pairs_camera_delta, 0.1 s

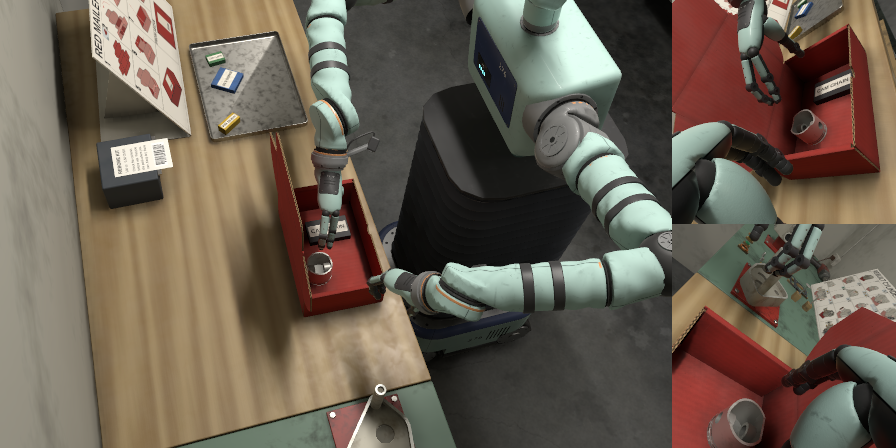R -13 0 1292, -8 60 79, -8 79 -61, 81, tips 12 -10 103, 18 85 106, 3 89 105. L 102 131 1183, -6 53 84, 80 53 -27, 48, tips 13 -9 105, 18 -70 105, 3 -70 105. Base. Camera 1216, 6 -53 -85

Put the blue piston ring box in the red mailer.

R: position x=-10 y=-47 z=+26 rotation rx=+0.6 ry=+0.7 rz=+0.2 thumb thumb_x=+0 thumb_y=-1 thumb_z=+0 index index_x=+0 index_y=+4 index_z=-1 middle middle_x=+0 middle_y=+1 middle_z=+0 | L: position x=+0 y=+0 z=+0 rotation rx=-0.1 ry=+0.0 rz=+0.0 index index_x=+0 index_y=+0 index_z=+0 middle middle_x=+0 middle_y=+0 middle_z=+0 | base forward=+0 left=+0 turn_left=+0.0
